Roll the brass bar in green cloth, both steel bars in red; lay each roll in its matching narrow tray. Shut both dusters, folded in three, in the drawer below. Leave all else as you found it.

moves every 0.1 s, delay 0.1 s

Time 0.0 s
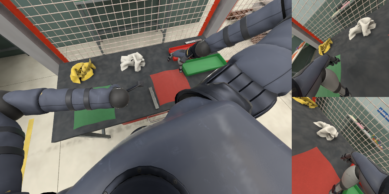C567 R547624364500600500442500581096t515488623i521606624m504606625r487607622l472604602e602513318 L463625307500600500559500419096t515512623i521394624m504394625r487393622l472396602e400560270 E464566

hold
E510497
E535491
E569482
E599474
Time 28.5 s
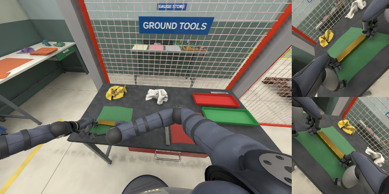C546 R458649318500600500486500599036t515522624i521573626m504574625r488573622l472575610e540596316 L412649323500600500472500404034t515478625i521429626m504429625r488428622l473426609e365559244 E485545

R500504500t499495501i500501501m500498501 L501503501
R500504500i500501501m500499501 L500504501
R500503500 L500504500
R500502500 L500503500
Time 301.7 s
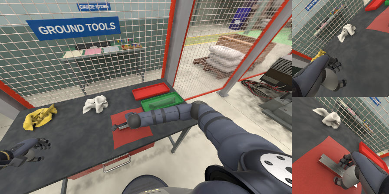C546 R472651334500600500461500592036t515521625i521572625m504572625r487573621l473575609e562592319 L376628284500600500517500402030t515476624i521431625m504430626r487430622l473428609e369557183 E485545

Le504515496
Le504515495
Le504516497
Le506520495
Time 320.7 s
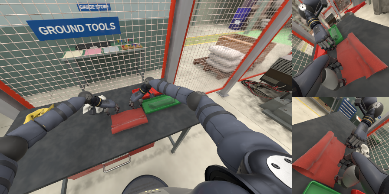C546 R481645368500600500407499463028t515525624i521568625m504568625r488568622l472570609e555582324 L439645352500600500408500461027t515474624i521432625m504432625r488432622l472430609e390584273 E485545

R500513503500490501500 L500513504501511498500
R501507502500495500500 L500507502
L500502500
hold
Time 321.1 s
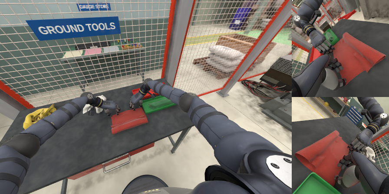C546 R481649368498600499411498454028t515525624i521568625m504568625r488568622l472570609e549583324 L439649353502600501405502470027t515474624i521432625m504432625r488432622l472430609e394586275 E485545

hold
R500503500 L500503500
R500506500 L500506500
R500507500 L500507500
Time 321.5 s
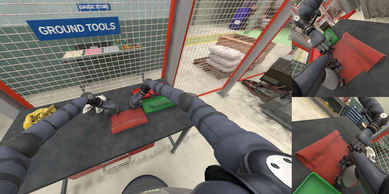C546 R481650368499600499411498454028t515525624i521568625m504568625r488568622l472570609e549584324 L439650353502600501405502470027t515474624i521432625m504432625r488432622l472430609e394586275 E485545

R500506500 L500506500e501499502
R500504500 L500504500
hold
Rt500503500i500498500r500495500l500495500
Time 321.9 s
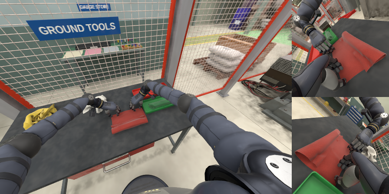C546 R481651369499600499411499455028t515525624i521568625m504568625r488568622l472570609e548584324 L439651354502600501405502470027t515474624i521432625m504432625r488432622l472430609e394586276 E485545

Rt501508499i500496499m500499500
R499501500t501514497i500493498m500497499 Lt500497500i500503500m500504500r500505500l500504500
Rt502523492i499488496m500493498r500498500l500498500 L501502500t500496500i500504500m500505500r500506500l500505500
R498501499t503528488i499485495m500490497r500498500l500498500 L502502500m500505500l500505500
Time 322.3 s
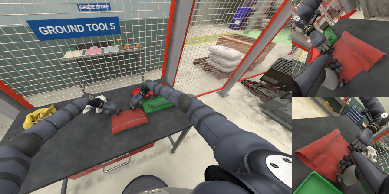C546 R481652369499600499411499455010t516539621i521561623m504565624r488563622l472565609e547584323 L439651353502600501405502470023t515473624i521434625m504435626r488436622l472433609e394586276 E485545

R498500499i499487496l500498500 L502502500t500496500i500504500m500506500r500506500l500505500
R498500499t502515493i500489497m500494499r500497500l500497500 L502502500t500496500i500504500m500506500r500506500l500505500
R498500499t503515493i500487496m500496499r500497500l500497500 L502502501t500496500i500504500m500506499r500506500l501505500
R497500499t503516492i500486495m500496499r500496500l500496500 L502502501t500496500i500504500m500506499r500506500l501506500
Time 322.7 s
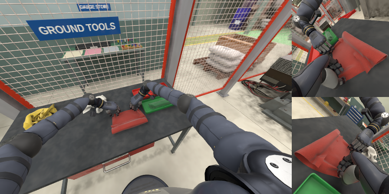C546 R480652368499600499411499455000t516547619i521558624m504558623r488560622l472562609e547584323 L440651354502600501405502470013t515468624i521439625m504441626r488442622l472439609e395586276 E485545

R497500499t503517492i499485495m500495499r500496500l500496500 L502502500t500496500i500504500m500505500r500506500l500505500
R498500499 L502502500t500496500i500504500m500505500r500506499l500505500
R498500499t502518491i499484494m501496499r500498500l500498500e500497501 L502502501t500495500i500504500m500505500r500506499l500505500
R498500499t503519491i499483494m501495499r500497500l500497500 L503502501t500495500i500504500m500505500r500505500l500505500
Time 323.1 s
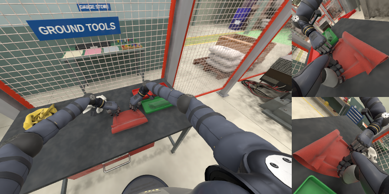C546 R479652368499600499411499455000t516547619i521558624m504556623r488557622l472559609e547585323 L441651354502600501405502470005t515465624i521443625m504446625r488449622l472444609e395586276 E485545

R498500500t503520490i499482493 L503502501t500495500i500505500m500505500l500506500
R498500500m500494498 L502502500t500495500i500505500m500505500
R499501500t503521489i499481493m500494498r500498500l500498500 L501502500t500494500i500505500
R499501500 Li500505499
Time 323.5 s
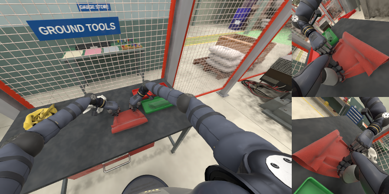C546 R478652367499600499411499455000t516547620i520559625m504555623r488554622l472556609e546584324 L442651354502600501405502470000t514462626i521448626m504451626r488453622l472451609e396586277 E485545

Ri499480492m500494497 Lt501490497m500503498
Rt503522488i500479491m500493497r500498500l500498500 Lt503476490i499512495m501508496
Lt504464482i498518491m501511494
Lt505461479i497520490m501512493
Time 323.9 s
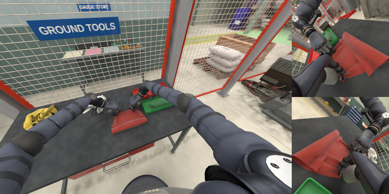C546 R478652367499600499411498455000t516547620i522558626m503554623r488552622l472554609e546584324 L442651354502600501405502470000t515461625i522449626m504451626r488453622l472451609e396586277 E485545

Rt503522488i495482492 Lt505461480
Ri493484493
hold
Rm501493497r500499500l500499500
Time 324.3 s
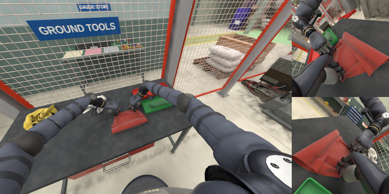C546 R478652367499600499411498455000t515549620i523556625m503554624r488551622l472553609e546584324 L442651354502600501405502470000t515460625i522449626m506451626r488453622l472451609e396586277 E485545

Ri498481492
Rm502492497
hold
Rt504521488m502491496r500499500l500499500
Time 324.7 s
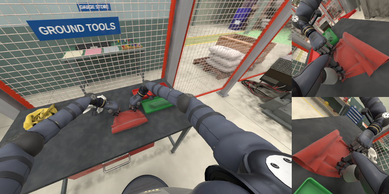C546 R478652367499600499411498455000t516550620i527553625m504555625r488550622l472552609e546584324 L442651354502600501405502470000t515460625i522449626m506451626r488453622l472451609e396586277 E485545

hold
Ri492485493
hold
Ri494484493
Ri498481492
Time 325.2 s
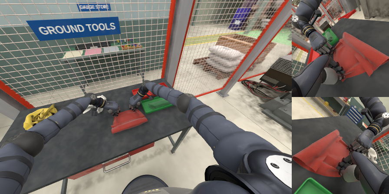C546 R478652367499600499411498455000t514550620i522555625m504556625r488549622l472551609e546584324 L442651354502600501405502470000t516460625i522449626m506451626r488453622l472451609e396586277 E485545

hold
Rm500489495
Rt504521488
hold
Rt505522488r500499500l500499500
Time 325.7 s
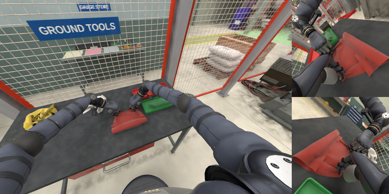C546 R478652367499600499411498455000t514550620i524554626m503555626r488549622l472551609e546584324 L442651354502600501405502470000t516460625i522449626m506451626r488453622l472451609e396586277 E485545

hold
Ri496481491
Rm502489495
R501500500500500501500 L500501499
R501497498501500501500 L501498497501501501500
R501493497502500501500 L501494496
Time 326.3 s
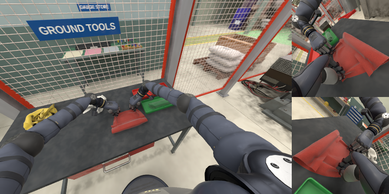C546 R479651367498600499411498455000t512550620i521555626m503556626r488548622l472550609e549584324 L442651354502600501404502470000t516460625i522448626m506451626r488453622l472451609e395586276 E485545

R502490496502500501500 L501490495502500500500
R503488495502500501500 L501487494503499500500
R503487495502500501500 L502486494503500501500
R503486495503500502500 L502485494502500501500
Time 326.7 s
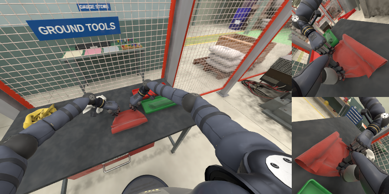C546 R479647365497600503411498454000t512551620i521555626m503557627r488548622l472550609e556583324 L443647352501600505404502470000t516460625i522448626m506451626r488453622l472451609e391584273 E485545

R503485494 L502485494502500501500
R503487494502500501500 L502487494502500501500
R502489496502500501500 L501489495502500500500
R501493497 L501493497
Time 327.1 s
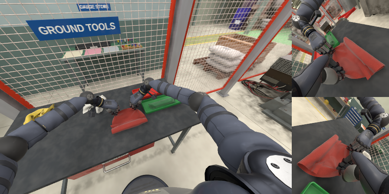C546 R480641363495600506411498454000t512551620i521555626m503557627r488548622l472550609e561582324 L444641350499600508404501471000t516460625i522448626m506451626r488453622l472451609e387582271 E485545

hold
hold
hold
L500500500
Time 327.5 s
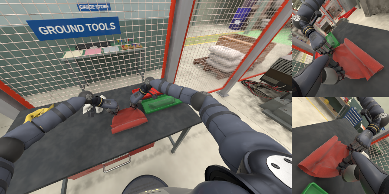C546 R481640363494600507411498454000t512551620i521555626m503557627r488548622l472550609e563581324 L444639349499600509404502471000t516460625i522448626m506451626r488453622l472451609e387582270 E485545

hold
hold
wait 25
R502494496501500501500e509494501 L501493495502500501500
R504488491503500501500 L503487490503500501500
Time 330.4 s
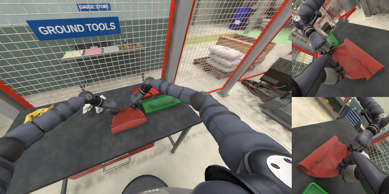C546 R481639362494600507411498454000t512551620i521555626m503557627r488548622l472550609e565580324 L444638348499600510404502471000t516460625i522448626m506451626r488453622l472451609e386581269 E485545

R506483486504500502500 L505483485504500501500e487490490
R507483483505500503500 L507483482505500501500e486490488
R508485481505500503500 L508485480505500502500e486492486
R509489480505500502500 L508489479505500502500e488494487
